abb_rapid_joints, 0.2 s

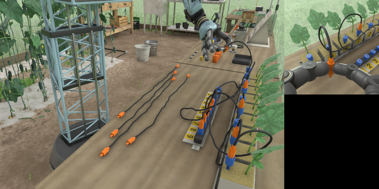R joints -6 83 55 110 40 -95 55, 659 409 196, 84 -12 -53, -21 -97 -11, 5, tips 0 -17 158, 30 105 171, 0 12 161, -30 105 171. Torso joints 754. Base. Camera 1195 -618 495, -66 60 -45, 67 74 1
MoveAbsJ [-6.1,82.7,55.0,110.4,39.7,-95.0,55.0], vmax, fine, tool0;
g_MoveTo 5.3;
Set_thumb [0.0,-16.7,158.1];
Set_index [30.3,104.9,171.1];
Set_middle [0.0,11.9,160.7];
Set_ring [-30.3,104.5,171.2];
Set_torso [753.6];
Set_base [0.0,0.0,0.0];

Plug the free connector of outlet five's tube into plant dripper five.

MoveAbsJ [-8.8,82.2,45.6,105.7,27.4,-95.1,55.5], vmax, fine, tool0;
g_MoveTo 0.0;
Set_thumb [0.0,-1.7,149.1];
Set_index [30.3,102.6,171.8];
Set_middle [0.0,-13.1,142.7];
Set_ring [-30.3,102.5,172.2];
Set_base [-0.1,0.0,0.0];
